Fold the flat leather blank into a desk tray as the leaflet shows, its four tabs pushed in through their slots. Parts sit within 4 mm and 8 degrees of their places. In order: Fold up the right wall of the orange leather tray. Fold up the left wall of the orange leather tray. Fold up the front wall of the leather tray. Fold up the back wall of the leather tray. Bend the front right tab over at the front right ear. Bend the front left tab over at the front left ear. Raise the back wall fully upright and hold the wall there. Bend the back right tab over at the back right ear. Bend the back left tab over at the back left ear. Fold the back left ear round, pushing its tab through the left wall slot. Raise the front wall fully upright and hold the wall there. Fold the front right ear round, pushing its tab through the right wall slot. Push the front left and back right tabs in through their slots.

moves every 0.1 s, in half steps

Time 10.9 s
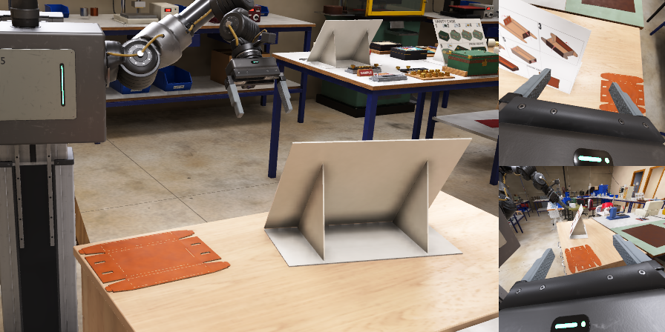C519 R373588551598507521522481404110e261621560 L512593612530573439409502458110e496527714

hold
B499500505
B497500517
L501500502 B495500535
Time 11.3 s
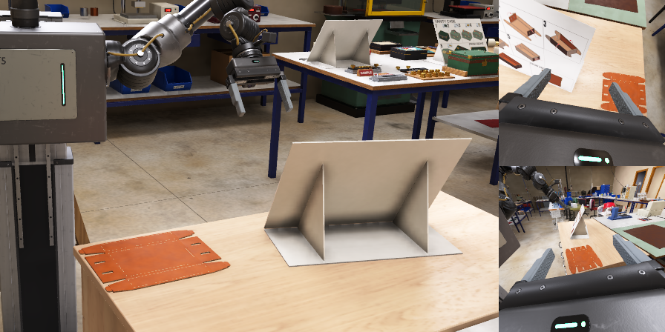C519 R374588551597507522523481405110e262621559 L513593614531573440410502456110e495527717

L503500505 B493500551
R504498505 Le492494502 B491499562
L500500504 B490499568
L499498503 B490499568
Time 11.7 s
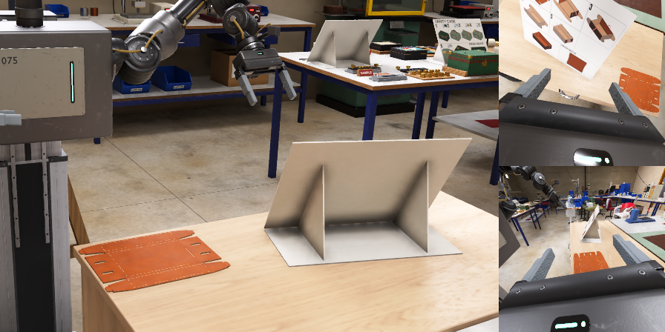C519 R396588559591507541542481411110e281622546 L519593649542573447420502440110e482526742

B491499563
B492499555
B494500541
L499500498 B497500524
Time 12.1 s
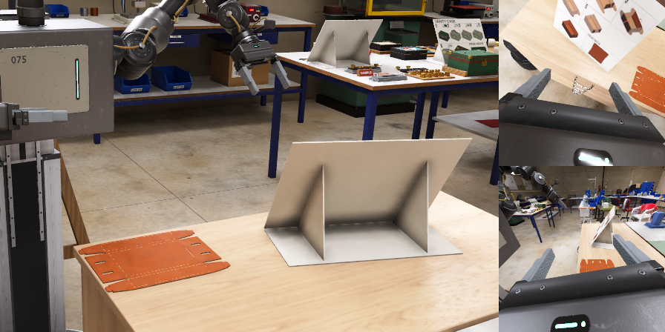C519 R410587568584507554554481418110e301621537 L519593674550573453430502429110e467526763

hold
R497502495 L498500492e509506500
hold
hold
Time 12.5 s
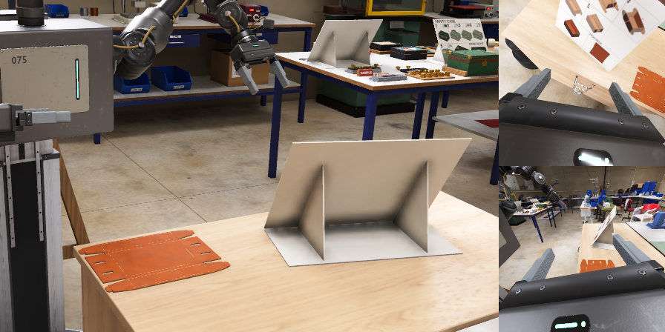C519 R410588567584507554555481418110e303621536 L519593674550573454430502428110e467527764

hold
hold
hold
hold
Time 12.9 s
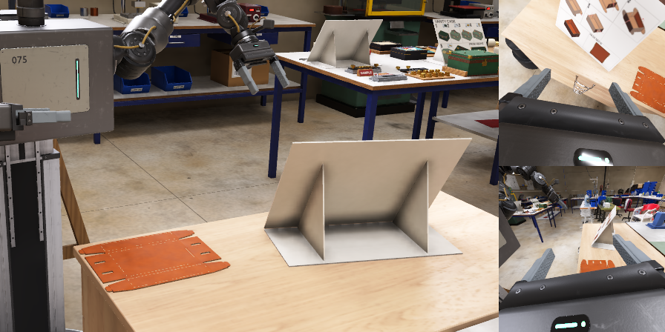C519 R410588567584507554555481418110e302621536 L519593674550573454430502428110e467527764

R504510498502506504460 L502518490495500504460
R505520497504514509460 L504540480488500512460
R511532495507524515460 L509566467482500519460
R515540493509530520460 L510582456479502525460
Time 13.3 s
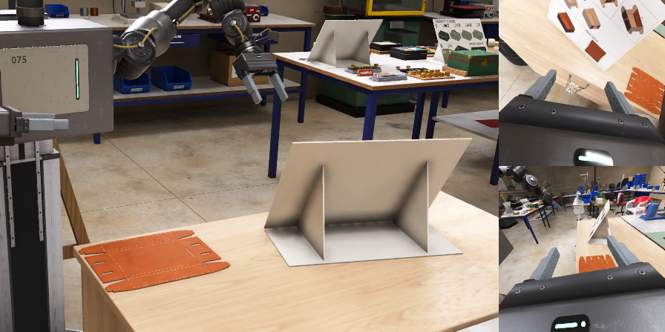C519 R411592567589511545546487412083e301622537 L520602670543573448431490429084e474534765

R516550491509538524460 L503592439479504527460
R515558489511542528460 L492590425481508526460
R515564489512546530460 L479584415487512524460
R515566489514546531460 L472578411489514520460
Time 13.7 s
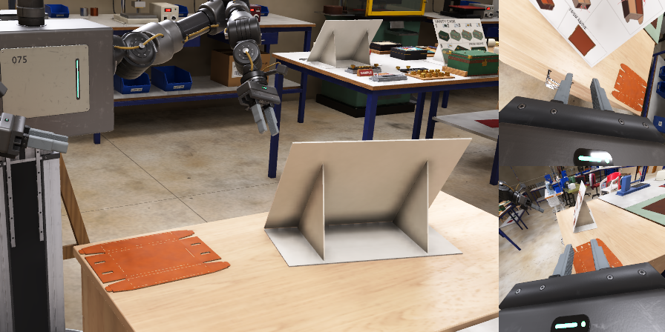C519 R415604565594526520520501402026e301622537 L517619655527573437430470435027e491552760

R515566489512548532467 L464570407492516517465
R513562490512544530500e559456471 L460560408495518513500
R513546494508534523500e538416463 L464542426498516510500
R507532497506524517500e511378457 L474528448499510507500
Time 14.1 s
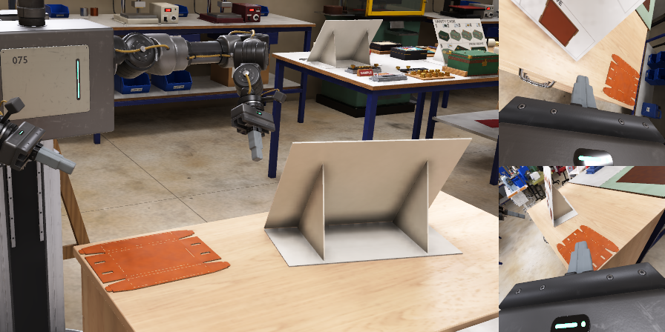C519 R418615563591542498493510401000e310614531 L511630639513573433427462444000e506580748

R502524495504520514500e499352459 L477518460500508504500e527578453
R497524495505518511500e507354472 L474518463501508502500
R499526494506518513500e526366479 L479518464501508502500
R502540495508526518500e573362491 L468524449501514502500
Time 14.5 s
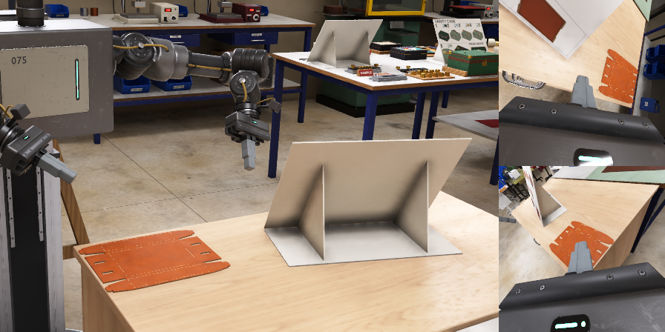C519 R418619562587548489481512403000e312587525 L506633632508573433425460448000e510594738

R506554493512536525500e631352503 L452530430503520501500e525564407
R507564492512542530500e678350528 L438534414504524500500e530552383
R506566489512546532500e700358558 L431534408508528498500e530530374
R506564489511548533500 L425530409508530494500e525506372
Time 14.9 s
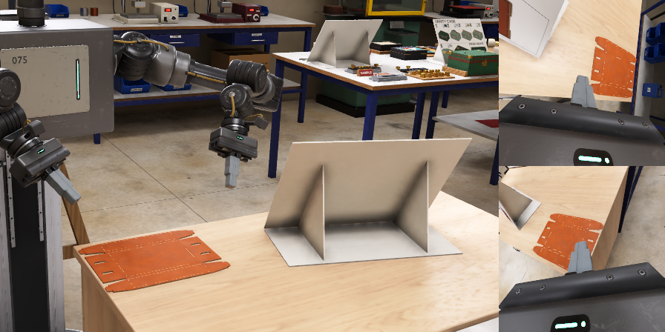C519 R419630561573563473455515412000e341560529 L495640617498575434417462459000e515604717

R502564490511548533500 L421528413509532487500e520490367
R501564493511548533500e641446587 L418524417511534482500e514478359
R500560496512546532500e612464581 L419522419513536476500e507464352
R501554497511542528500e584484563 L422520421513538472500e493450351
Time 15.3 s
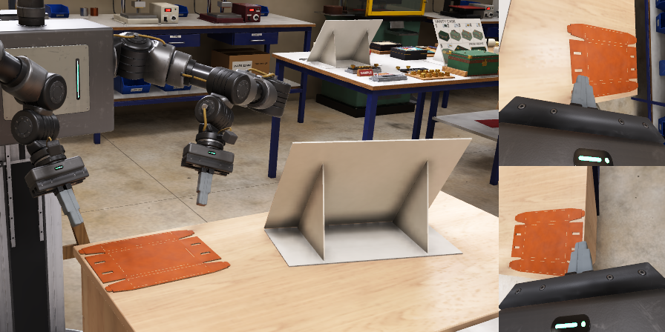C519 R420643559543580458424507435000e370547545 L477646598492581442405477480000e518601689

R500546500509534524500e559506541 L429518431513538466500e483442354
R498536501508526518500e539514524 L444512446511532466500e477442369
R498526501506520513500 L458508462509524472500e477448403
R498516501504512509500 L476504476506514484500e484456441
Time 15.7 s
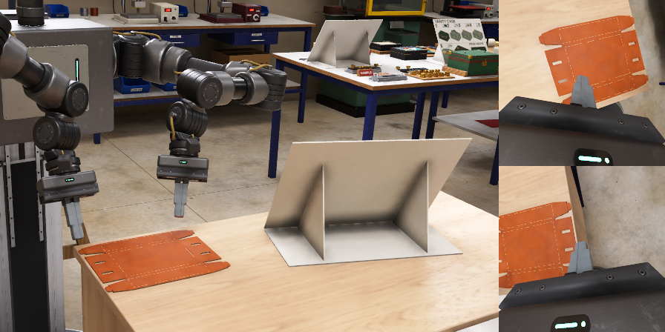C519 R420650559528586456414501448000e379549551 L468648589498586449400496498000e514590664

R501508502 L489502490503508492500e491468471
R503502503501502502500 L497500497
hold
hold
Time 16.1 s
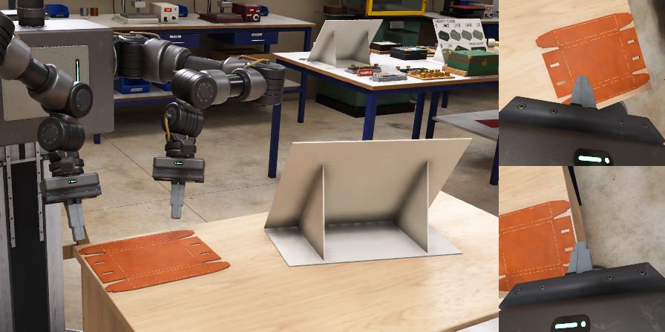C519 R420651559525587456413500451000e380550551 L466648587499587450400500501000e513586660

hold
R501504497 L494512483500518500500e502504504
R506506495 L489526466500538500500
R512510492 L484542446500560500500
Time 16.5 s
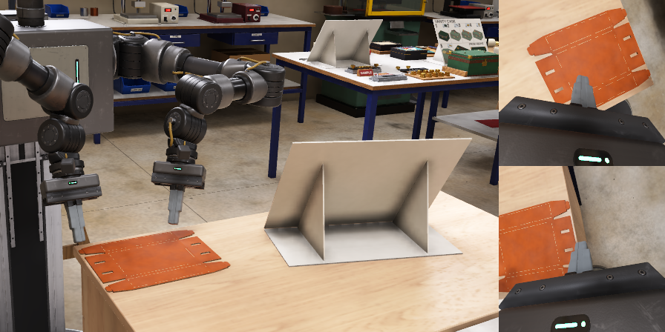C519 R420651559525587457413500451000e380550551 L465650584494587451401500512000e513587660

R516512491 L481550439500572500500
R517516488 L485554448498560501500
R517518488 L490554469498538501500
R517518488 L494544487
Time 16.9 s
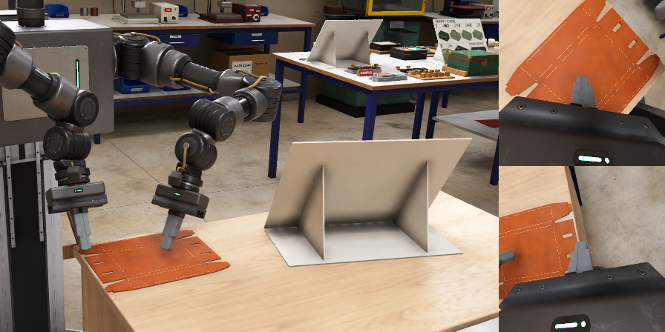C519 R424654557524587457413500451000e381553550 L462661574476587457413500549000e510595657

R519518489 L497530497
R517520490 L500516500
R516522491 L501512502500500500500
R509522491 L503512503
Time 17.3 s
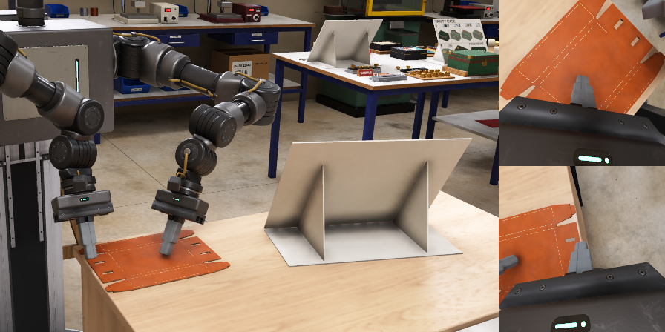C519 R427659554525587456413500451000e381558550 L462664574475586456414500551000e510597657

R506522495 L507512506
R504520498 L512512508
R504518498 L517512512
R503518501 L519512513
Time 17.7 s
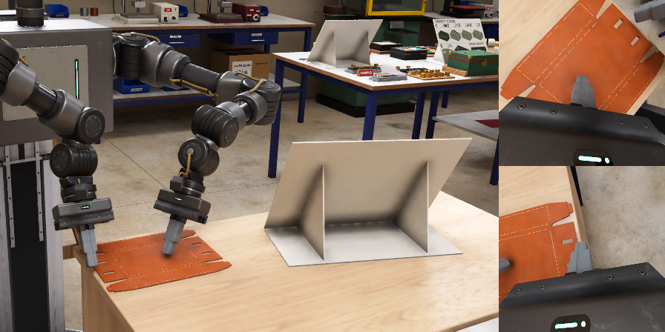C519 R428663554525587457413500451000e382561549 L463664575474586456414500551000e510598658

R503520501 L519512513
R502516499 L512512508
L503512503
R501508497
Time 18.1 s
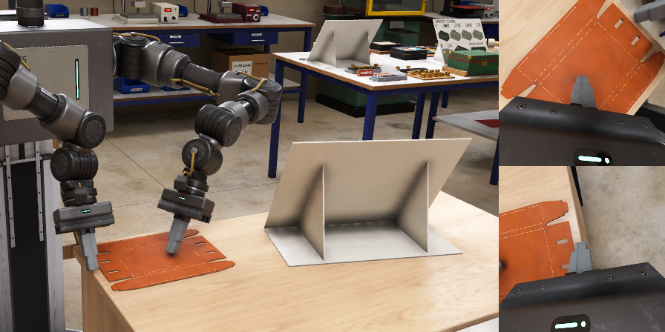C519 R428664554525586456413500451000e383563549 L465664576474586456414500551000e511597660

L500512500
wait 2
R504504500 L500516500
R508502503 L500518500
R511502504
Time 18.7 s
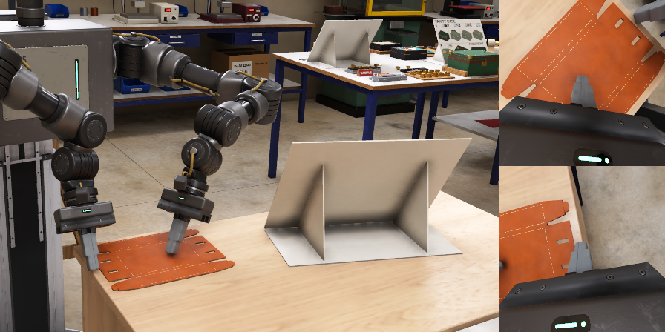C519 R428664555525586456413500451000e383563549 L465664576475586456414501551000e511597660

R512502503
R511502504
R510500502
R510498502
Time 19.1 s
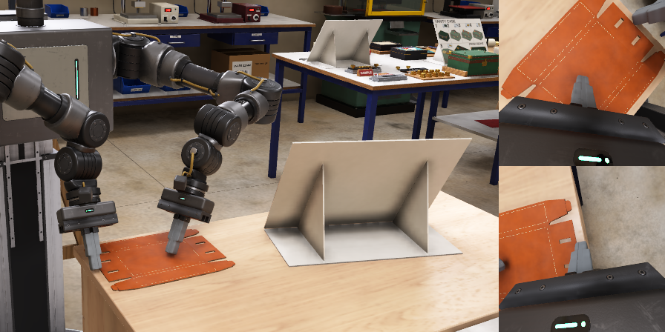C519 R429664555524587456413499451000e384563550 L465664576475586456414501551000e511597660

R510494502
R510488502
R511484504
R511482504
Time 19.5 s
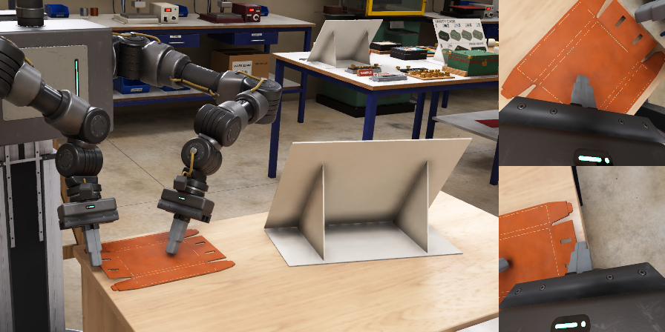C519 R430662555524587456413499451000e384562551 L465664576475586456414501551000e511597660

R513480505
R516478506
R519478507e505478511
R522478510
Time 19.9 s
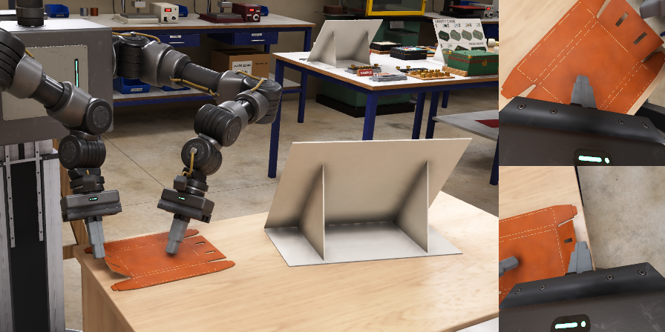C519 R431658556524587456413499451000e384559552 L465664576475586456414501551000e511597660

R525480511
R528488513
R534494515503500497500
R540502519506500493500
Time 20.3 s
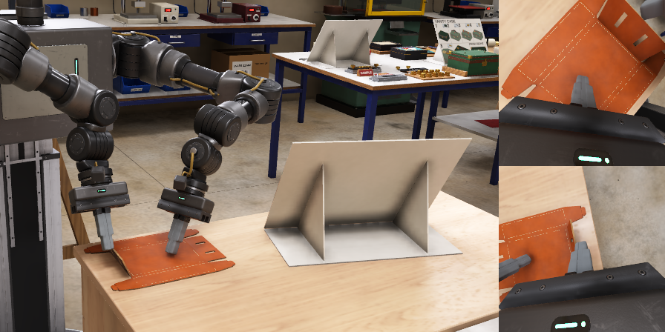C519 R436655559525587457413500451000e387556555 L465664576475586456414501551000e511597660

R543510522506500489500
R540514521507500486500
R537516518509500485500
R532524516509498487500
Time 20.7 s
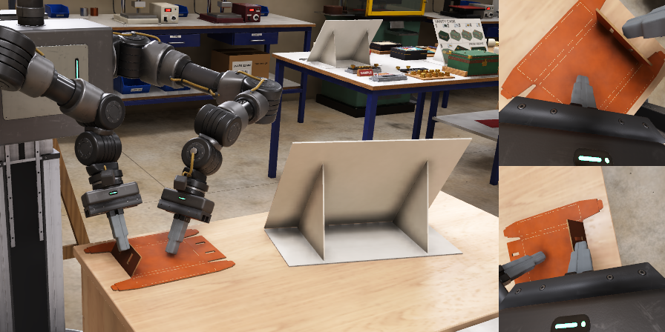C519 R442657562531586460413509451000e388559555 L465664576475586456414501551000e511597660

R527528512509498487500
R519530509
R513530505503500497500
R508526503
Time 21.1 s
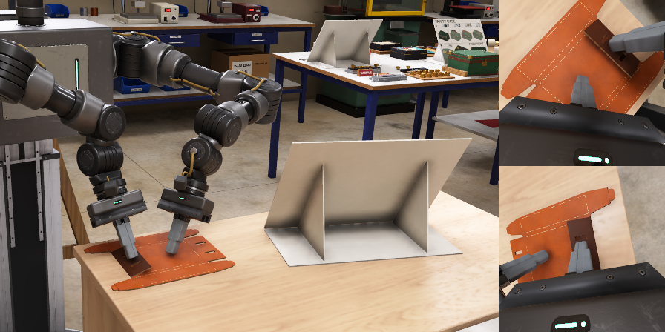C519 R446662565537585463414516451000e389565554 L465664576475586456414501551000e511597660

R504518500
hold
hold
R498496496501500502500
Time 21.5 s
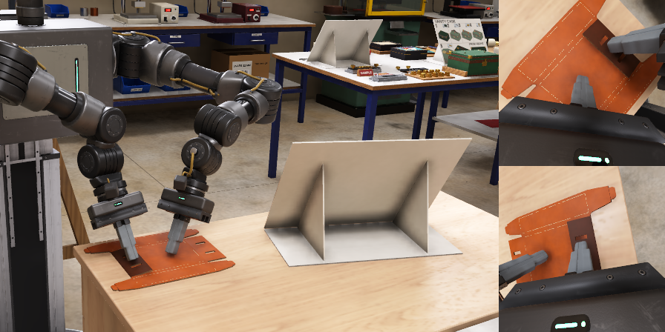C519 R447663565537585463414516451000e389566554 L465664576475586456414501551000e511597660

R493480494498500505500e498472505
R483464486496500511500e498456510
R474458481493500514500
R476456482493498510500
